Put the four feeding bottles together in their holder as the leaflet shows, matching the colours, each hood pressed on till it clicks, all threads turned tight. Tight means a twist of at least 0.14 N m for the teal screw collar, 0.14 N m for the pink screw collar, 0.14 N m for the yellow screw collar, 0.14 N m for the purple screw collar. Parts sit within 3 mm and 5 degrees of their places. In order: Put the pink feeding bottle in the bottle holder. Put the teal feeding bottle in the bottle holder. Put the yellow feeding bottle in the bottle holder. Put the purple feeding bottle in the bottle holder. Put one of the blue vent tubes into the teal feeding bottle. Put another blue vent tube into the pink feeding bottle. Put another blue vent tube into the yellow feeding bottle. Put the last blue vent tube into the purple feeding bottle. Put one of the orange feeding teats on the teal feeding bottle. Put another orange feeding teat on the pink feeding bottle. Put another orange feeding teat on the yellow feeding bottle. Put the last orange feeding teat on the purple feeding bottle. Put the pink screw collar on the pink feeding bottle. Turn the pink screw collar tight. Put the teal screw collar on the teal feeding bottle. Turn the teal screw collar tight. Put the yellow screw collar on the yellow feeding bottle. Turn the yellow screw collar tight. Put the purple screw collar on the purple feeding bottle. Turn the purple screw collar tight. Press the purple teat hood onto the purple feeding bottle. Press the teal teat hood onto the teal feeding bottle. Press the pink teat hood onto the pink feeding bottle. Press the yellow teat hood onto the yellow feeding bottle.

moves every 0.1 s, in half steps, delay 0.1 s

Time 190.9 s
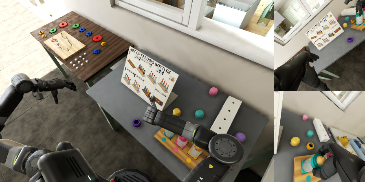C554 R525706338500600501600500503045t516516624i524576625m506576625r489543556l478542551e557638284 L383669374500600500427500431096t515512623i521394624m504394625r487393622l472396602e317653305

R501504499497562500500
R501502499
Re492488503
R503502497500500500500 Le501506507
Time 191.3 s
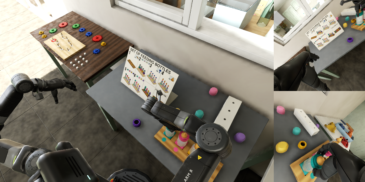C554 R525706338500600500595500468045t515516624i524576625m506576625r489543556l478542551e548632291 L383669374500600500427500431096t515512623i521394624m504394625r487393622l472396602e317652305

hold
hold
hold
Rt502515498i499493499m500493498
R501502499500496500500t500503500i500498500m500498500
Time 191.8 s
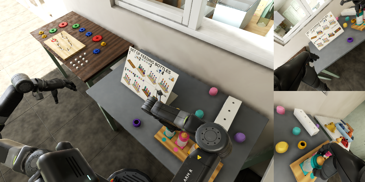C554 R525706338500600500595500468045t515516624i524576625m506576625r489543556l478542551e548631291 L383669374500600500427500431096t515512623i521394624m504394625r487393622l472396602e317653306

R501502499500476500500t500499500i500501500m500501500
R501502499500448500500t500499500i500502500m500502500
R501502499500420500500t500499500i500502500m500502500
R501502499500400500500t500498500i500502500m500503500e543476447
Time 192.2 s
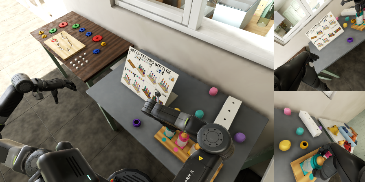C554 R525706338500600500599500484049t515514624i524578625m506578625r489543556l478542551e549630289 L383669374500600500427500431096t515512623i521394624m504394625r487393622l472396602e317653306

R501502499500390500500t500494500i500506500m500506500r500499502l500500501
R501502499501388501500t500496500i500505500r501497503l500500503e556484423
R501502499501386501500r500499505l500499503
R501502499501386501500r500499503l501498505e557494405
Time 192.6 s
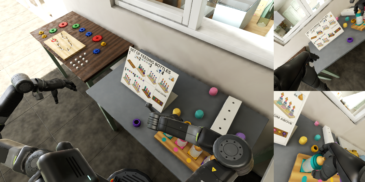C554 R525706338500600499585500553059t515509624i524583625m506583625r490542557l478542552e559628278 L383669374501600500427500431096t515512623i521394624m504394625r487393622l472396602e317653306

R501504499500388500500r500501505
R501502499501392501500r500499505l500500503
R501502499501404501500t500501500r500499505l500500502e527496432
R503502500501420501500r500500502e509476456
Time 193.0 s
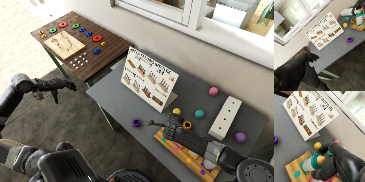C554 R525707338501600499525501597060t515509624i524584625m506584625r490541563l478540557e568629260 L383669374500600500427500431096t515512623i521394624m504394625r487393622l472396602e317653306

R503502500500430503500r500500501
R503502503500436503500l501500501
R503500503501440501500e510516487
R503502503501442501500e521554487
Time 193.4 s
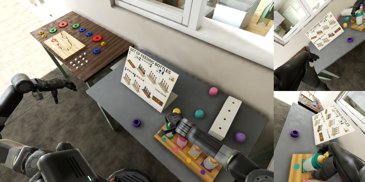C554 R525707338500600499479501598059t515510624i524584625m506584625r490540566l478540558e569626255 L383669374500600500427500431096t515512623i521394624m504394625r487393622l472396602e317653305

R504504499500442500500l500499501e525578488
R503504497500434500500e521590496 Le501498504
R501502499500424500500e511592511
R501504499501414501500
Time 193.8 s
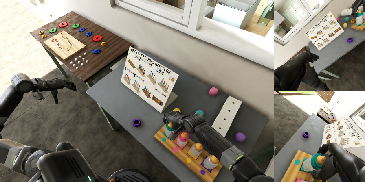C554 R525706338500600500438501578059t515510624i524584625m506584625r490540566l478539560e573639253 L383669374500600500427500431096t515512623i521394624m504394625r487393622l472396602e317653305

R500502500501404501500
R500502500500394500500e471522575
R500502500500388500500
R501502501500386500500
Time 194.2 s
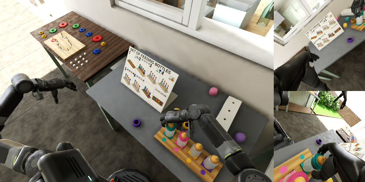C554 R525706338500600500403500526059t515510624i524584625m506584625r490540566l478539560e571651262 L383669374500600500427500431096t515512623i521394624m504394625r487393622l472396602e317653305

R501504501500388500500e443498595
R501504499499390499500e439482588
R501500499500400497500
R501500499500420497500
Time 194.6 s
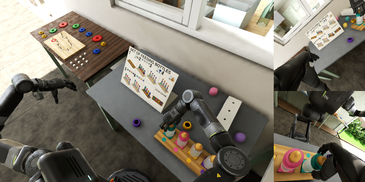C554 R525707338499600500413499452059t515510624i524584625m506584625r490540566l478539560e562652280 L383669374500600500427500431096t515512623i521394624m504394625r487393622l472396602e317653305

R503502500500452497500
hold
hold
hold
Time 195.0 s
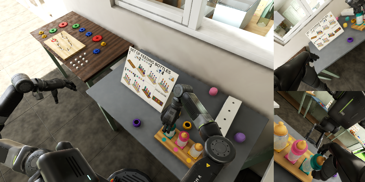C554 R525706338499600500437499423059t515510624i524584625m506584625r490540566l478539560e556651287 L383669374500600500427500431096t515512623i521394624m504394625r487393622l472396602e317653305

Ri499499500m500499500
R501502499t500505500i499494500m500495500
hold
Rt500505500i500495500m500495500
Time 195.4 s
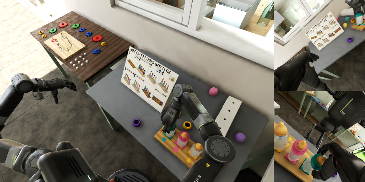C554 R525706338500600500436500423054t515512624i523580625m506581625r490540566l478539560e556651287 L383669374500600500427500431096t515512623i521394624m504394625r487393622l472396602e317653305

Rt500504500i500495500m500495500
Rt500499500m500495500
R501502499500504500500t499500500i500501500m500499500
R501502499500526500500t500513498i500496499m500495498r500500499l501500499e514492483
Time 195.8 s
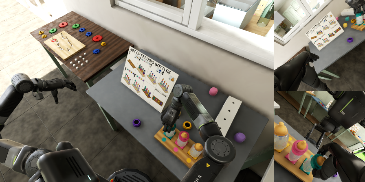C554 R525706338500600500436500423049t515513625i523576625m506576626r490540566l478539560e556651287 L383669374500600500427500431096t515512623i521394624m504394625r487393622l472396602e317653305

R501502499500554500500t502528495i499490499m500490497r500500497l501500497
R503502497501586501500t503535491i499483497m500484495e549494441
R503502497501606501500r500500497l501500497
R503502497501616501500t504534491i498481496m499482495r500500497l501501497e561492409
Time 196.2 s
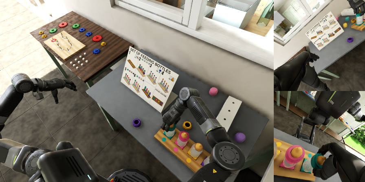C554 R525707338500600500410500456044t515517624i524576625m506577625r490540563l479539557e561651281 L383669374500600500427500431096t515512623i521394624m504394625r487393622l472396602e317653305

R501502499500618500500
R501502499501620499500t504534490r500500497l500500498e547476403
R501504499503616500500r500501497l500500498
R500502497503604500500e523450428
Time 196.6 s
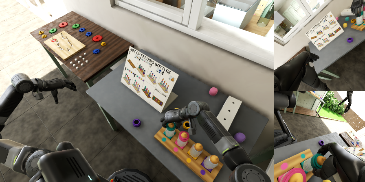C554 R525707338501600499406501534044t515517624i524576625m506576625r490540560l479539554e571649263 L383669374501600500427500431096t515512623i521394624m504394625r487393622l472396602e317653305

R501502499501590501500
R501504499500580500500i498481496r500501498l500501498e500438472
R501504499500574500500
R500504497500570500500e496462490
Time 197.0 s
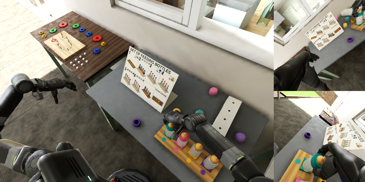C554 R525707338500600500442500582044t515517624i524576625m506576625r490541557l479540552e574640253 L383669374500600500427500431096t515512623i521394624m504394625r487393622l472396602e317653305

R500504497500568500500t504534490r499501499l500501499e503496491
R503504497500572500500e504516499
R503504500500578500500
R503504500501584499500
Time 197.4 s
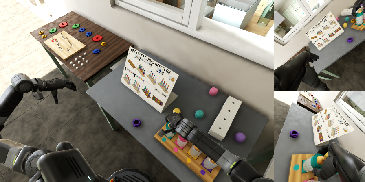C554 R525707338500600500486500599044t515517624i524576625m505576625r490542556l478541551e573638252 L383669374500600500427500431096t515512623i521394624m504394625r487393622l472396602e317653305

R501504501499594499500
R503504500499608499500e468494581
R503504500499616499500e454486598
R501502499499618499500
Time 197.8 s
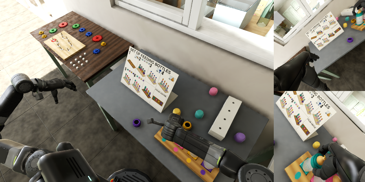C554 R525707338499600500550500587044t515517624i524576625m505576625r490542556l478541551e570639262 L383669374500600500427500431096t515512623i521394624m504394625r487393622l472396602e317653305

R501502499499604499500
R501502499499584499500e453498568
R501502499499564499500
R501502499499546499500
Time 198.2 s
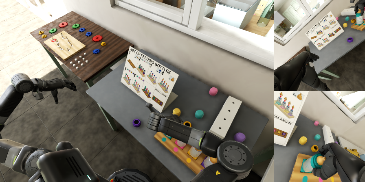C554 R525707338500600501593500538044t515517624i524576625m505576625r490542556l478541551e561639278 L383669374500600500427500431096t515512623i521394624m504394625r487393622l472396602e317653305

R501502499499532499500
R501502499499526499500
R501502499500522500500e487492513
R501502499500522500500e480474514
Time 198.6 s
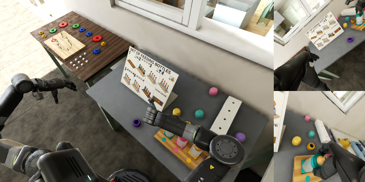C554 R525707338500600500599500516044t515517624i524576625m506576625r490542556l478541551e557640284 L383669374500600500427500431096t515512623i521394624m504394625r487393622l472396602e317653305

R503502497500522500500 Le500502503
R501502499500522500500e483474514
R503504497500518500500
R501502499500514500500
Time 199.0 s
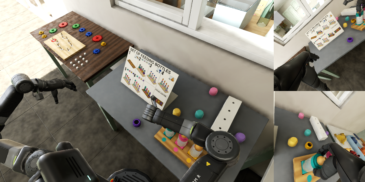C554 R525707338500600500600500502044t514517624i524576625m506576625r490542556l478541551e555637286 L383669374500600500427500431096t515512623i521394624m504394625r487393622l472396602e317653305

R501502499500510500500t507535490r500501499
R501502499500508500500
R501502499500508500500e490486504
R501502499500508500500e492482503
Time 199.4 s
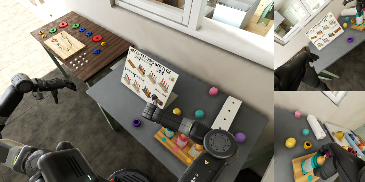C554 R525707338500600500600500496044t514517624i524576625m506576625r490543556l478541551e553636287 L383669374500600500427500431096t515512623i521394624m504394625r487393622l472396602e317653306

R501502499500508500500e490484504
R501502499500500500500e500498500
Re501500499
hold
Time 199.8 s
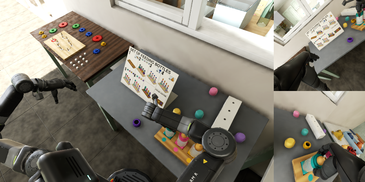C554 R525707338500600500600500494044t514517624i524576625m506576625r490543556l478541551e552635288 L383669374500600500427500431096t515512623i521394624m504394625r487393622l472396602e317653306

hold
hold
R501502499500512500500
R501502499500522500500e486486509
R501502499500520500500t508535489
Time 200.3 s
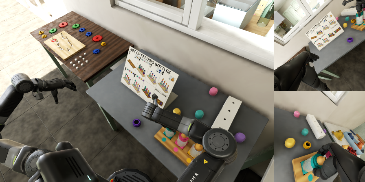C554 R525707338500600500600500492044t514517624i524576625m506576625r490543556l478541551e552635288 L383669374500600500427500431096t515512623i521394624m504394625r487393622l472396602e317653305

L501500499
R501502499500504500500
hold
hold
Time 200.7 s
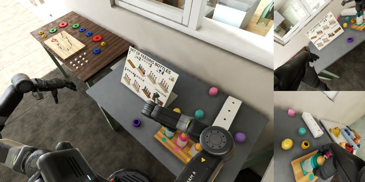C554 R525707338500600500599500484044t515517624i524576625m506576625r490543556l478541551e551634289 L383669374500600500427500431096t515512623i521394624m504394625r487393622l472396602e317653306

Rt504518497i498490499m500491498
Rt499500500i500499500m500499500
Rt500499500i500501500m500501500
Rt500499500i500502500m500502500
Rt501499500i500502500m500502500
Rt501498500i500503500m500502500
Rt501492500i500508500m500507500r500499504l500499503
Rt501489500i500512500m500512500
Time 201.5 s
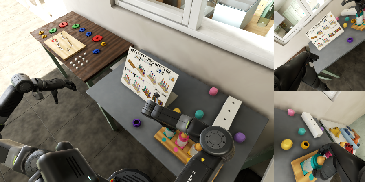C554 R525707338500600500599500483051t514513624i524579626m506579626r490543556l478541551e551634289 L383669374500600500427500431096t515512623i521394624m504394625r487393622l472396602e317653306

R501500499t500492500i500509500m500509500r500498507l501498506
R501484499500490500500l501499504
R501460499500474500500r500500504l500500503
R504432499501450501500r500500502l500500502
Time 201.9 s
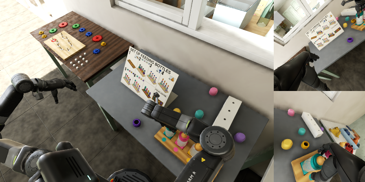C554 R525706338500600500599500485071t515504624i524590626m506589626r490541562l479539556e551634289 L383669374500600500427500431096t515512623i521394624m504394625r487393622l472396602e317653306

R506412500501428501500i499500500r500500502
R520422505500414500500e544448420
R536448512500408500500r500500502l501500501e553472412
R545488519500406500500r500499501e561506409
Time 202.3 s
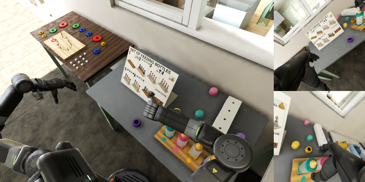C554 R526691339500600501596500529071t515503624i524590626m506590626r490541565l478539558e557625278 L383669374501600500427500431096t515512623i521394624m504394625r487393622l472396602e317653306

R547516521500406500500e561530412
R543536519500404500500l500500501e556540414
R540540517501406501500e544542423
R536540515501410501500e535542436
